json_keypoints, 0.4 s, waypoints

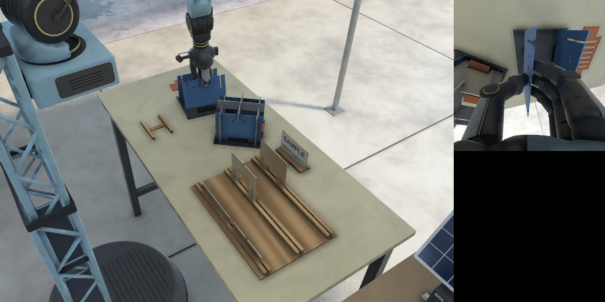R 629 237 1006, 8 10 -99, 29 95 12, 0, tips 0 -12 175, 30 9 178, 0 9 177, -30 8 178. Camera -106 -1020 1940, 41 61 -67, 83 -56 0
{"arm": {"points": [618.4, 224.7, 1124.7, 625.6, 227.4, 1004.5, 631.5, 246.3, 1007.0], "thumb": [0.0, -11.5, 174.7], "index": [30.3, 9.1, 177.5], "middle": [0.0, 8.7, 177.4], "ring": [-30.3, 8.3, 177.7]}}

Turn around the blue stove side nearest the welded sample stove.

{"arm": {"points": [621.8, 222.2, 1124.7, 629.7, 225.0, 1004.5, 633.9, 244.4, 1006.9], "thumb": [0.0, 10.5, 163.6], "index": [30.3, -3.2, 172.1], "middle": [0.0, -3.2, 172.3], "ring": [-30.3, -5.1, 171.7]}}
